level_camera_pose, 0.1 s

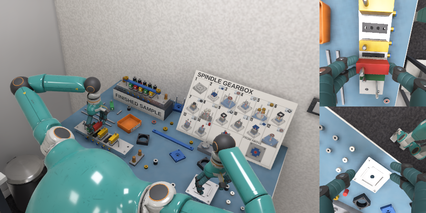R 252 880 639, 0 100 0, -99 0 -15, 64, tips 0 -41 145, 12 40 147, -12 40 146. L -245 931 1012, 1 100 0, -52 1 -86, 51, tips 0 34 145, 12 -34 147, -12 -34 146. Base. Camera 1014, 4 62 79, 100 -7 0
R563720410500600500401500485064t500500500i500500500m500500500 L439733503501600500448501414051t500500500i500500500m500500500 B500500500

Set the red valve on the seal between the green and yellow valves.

L439734503501600500449500414036t500488497i500509498m500509498
